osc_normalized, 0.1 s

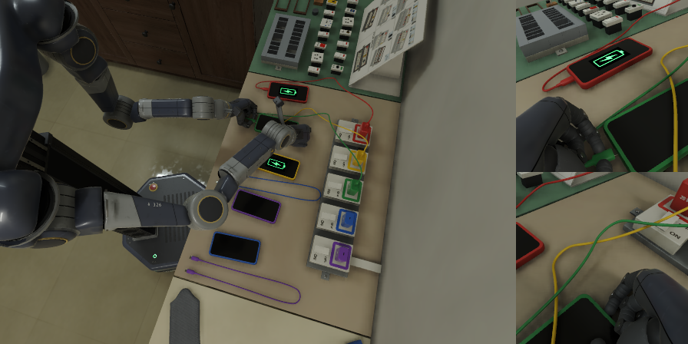R 631 100 1, -15 43 -89, 99 1 -16, 16, tips 19 27 104, 17 72 108, 6 44 73, -10 41 64, -22 39 58. L 500 175 -4, 37 -25 -89, -58 -82 -1, 0, tips 19 -35 106, 19 -57 108, 7 -44 65, -10 -41 58, -21 -41 52. Base. Camera 467 -386 920, 2 36 -93, 99 -15 -4

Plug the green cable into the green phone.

[0.000, 0.000, 0.000, 0.000, 0.000, 0.000, 0.60, 0.000, 0.000, 0.000, 0.000, 0.000, 0.000, 0.000, 0.000, 0.000, 0.000, 0.000, 0.000, 0.000, 0.000, 0.000, 0.004, -0.004, 0.002, 0.000, 0.000, 0.042, 1.00, 0.000, 0.000, 0.000, 0.000, 0.000, 0.000, 0.000, 0.000, 0.000, 0.000, 0.000, 0.000, 0.000, 0.000, 0.000, 0.000, 0.000, 0.000]
